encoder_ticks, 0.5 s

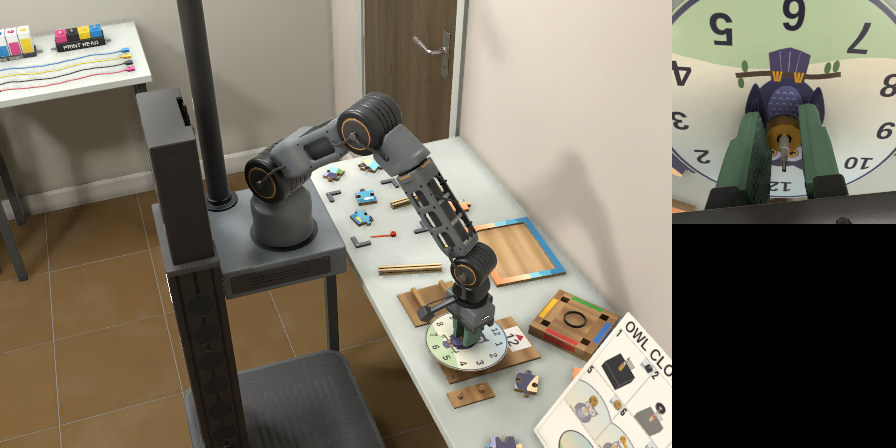R joints 54 44 96 0 39 -67, 347 -391 65, 0 0 -100, -24 97 0, 22. Torso joints 527. Base. Camera -225 -1431 1265, 22 76 -61, 95 -30 -3
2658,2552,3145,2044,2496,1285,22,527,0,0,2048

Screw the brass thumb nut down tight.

2657,2551,3147,2044,2493,2019,17,527,0,0,2048
